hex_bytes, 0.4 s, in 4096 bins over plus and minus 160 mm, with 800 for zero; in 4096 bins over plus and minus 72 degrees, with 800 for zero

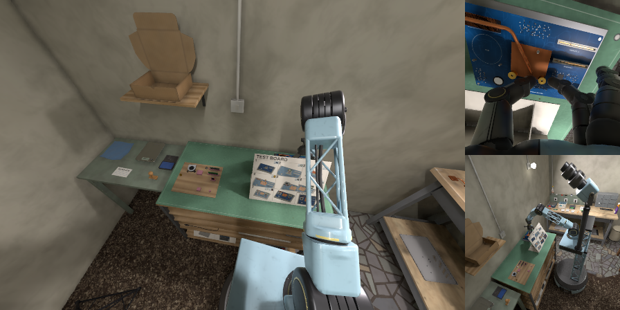R 485 855 698, -1 100 0, 100 1 0, 22, tips 0 -24 177, 30 106 171, 0 21 178, -30 105 171. Base. Head 15 48. Camera 1740, 0 74 67, 100 0 0

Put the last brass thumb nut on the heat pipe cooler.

81072C7538007FF7C5D478007FF80180089F78B8008218008008B077F800800800800800
